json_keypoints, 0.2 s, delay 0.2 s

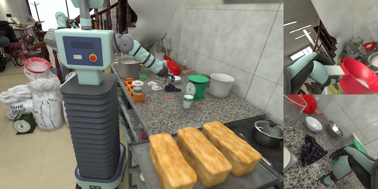R 392 -576 129, 0 0 -100, 48 -88 0, 65, tips 12 0 105, 18 77 106, 4 79 105. L 538 299 543, 43 -28 -86, -90 -5 -44, 27, tips 13 -18 105, 18 -57 105, 4 -58 105. Base. Camera -1030 -417 731, 88 6 -47, 8 -100 3
{"right": {"points": [392.7, -575.2, 249.1, 372.0, -538.1, 129.1, 412.7, -613.1, 129.2], "thumb": [12.4, 0.2, 105.3], "index": [18.0, 76.8, 105.9], "middle": [3.5, 79.4, 105.3]}, "left": {"points": [486.2, 332.3, 645.9, 517.4, 297.9, 532.8, 559.2, 300.3, 553.2], "thumb": [13.0, -18.2, 104.5], "index": [17.5, -57.1, 105.4], "middle": [3.8, -57.7, 105.1]}, "base": [0.0, 0.0, 0.000]}

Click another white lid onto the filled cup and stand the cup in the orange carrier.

{"right": {"points": [467.9, -490.7, 227.6, 436.8, -461.8, 107.6, 499.1, -519.7, 107.6], "thumb": [12.8, -0.7, 104.3], "index": [17.9, 79.2, 105.1], "middle": [3.6, 79.7, 105.3]}, "left": {"points": [486.1, 332.8, 646.0, 524.1, 298.4, 536.3, 552.5, 300.0, 550.2], "thumb": [14.5, -37.2, 99.5], "index": [16.8, -44.9, 101.8], "middle": [3.8, -51.5, 102.6]}}
